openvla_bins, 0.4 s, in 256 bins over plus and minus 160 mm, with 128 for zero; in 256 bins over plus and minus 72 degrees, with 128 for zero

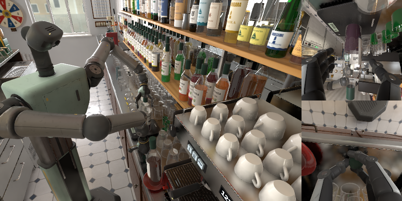R -31 351 1028, 6 84 54, -48 -45 75, 27, tips 0 -13 143, 23 -2 145, 0 32 147, -23 2 146. L -44 34 1242, 5 92 -39, 100 -4 5, 89, tips 0 55 145, 23 -53 147, 0 -52 147, -23 -53 147. Camera 850, 0 -86 -52

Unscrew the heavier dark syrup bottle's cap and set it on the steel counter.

128 128 128 128 128 128 26 128 117 134 128 128 128 128 145 136 128 128 128 128 128 128 128 128 128 181 128 128 128 128 128 128 128 128 128 128 128 128
